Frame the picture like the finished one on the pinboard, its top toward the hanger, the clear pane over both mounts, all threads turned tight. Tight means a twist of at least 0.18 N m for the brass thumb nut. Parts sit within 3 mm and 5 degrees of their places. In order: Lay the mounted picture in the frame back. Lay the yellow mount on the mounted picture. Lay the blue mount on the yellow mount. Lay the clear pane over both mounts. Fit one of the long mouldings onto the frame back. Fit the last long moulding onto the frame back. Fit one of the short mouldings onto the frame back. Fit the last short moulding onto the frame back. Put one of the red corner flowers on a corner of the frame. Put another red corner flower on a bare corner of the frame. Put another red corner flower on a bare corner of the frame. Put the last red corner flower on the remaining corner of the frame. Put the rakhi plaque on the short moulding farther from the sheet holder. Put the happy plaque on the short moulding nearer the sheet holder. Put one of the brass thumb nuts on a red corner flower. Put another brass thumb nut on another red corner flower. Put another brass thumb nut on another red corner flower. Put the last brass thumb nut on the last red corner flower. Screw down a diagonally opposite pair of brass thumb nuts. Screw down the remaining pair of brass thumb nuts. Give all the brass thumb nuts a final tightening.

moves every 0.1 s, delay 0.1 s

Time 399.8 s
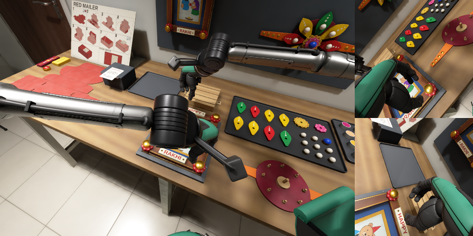C547 R506589361501600500464501593035t515522625i524572625m506572625r490540566l479539560e592531300 L516592298500600499436499424034t515478624i523429625m506429625r490460566l479461560e416527272 E481539

R483522507 L501506499
R496515502501498500500 Lt500501500m500499500r500500501
hold
hold
R500500500
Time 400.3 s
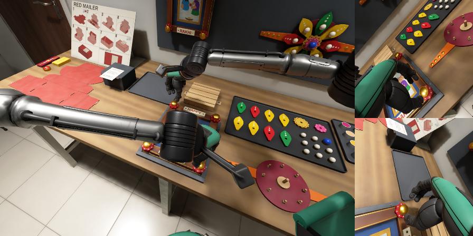C547 R497596365501600500454500589035t515522625i524572625m506572625r490540566l479539560e584534305 L518596298500600500439500421035t515478624i523428625m506428625r490460566l479461560e418530273 E481539

hold
hold
R500508500 L500508500
R500517500 L500517500
R500523500 L500522499
